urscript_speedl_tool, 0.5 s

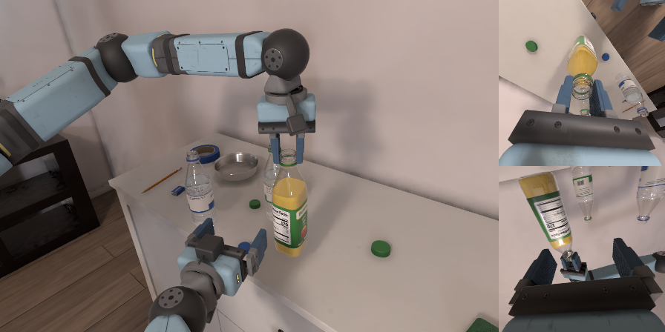R -60 378 451, 40 0 92, -92 0 40, 94. L 47 269 538, 0 100 0, -99 0 14, 30. Camera 538, -4 47 88, 100 9 0

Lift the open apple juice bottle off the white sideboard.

speedl(in_tool([0.000, -0.001, 0.000, 0.00, 0.00, 0.00]), a=5) # right
rq_move(0) # right
speedl(in_tool([0.092, 0.146, -0.007, 0.00, 0.01, -0.37]), a=5) # left
rq_move(184) # left
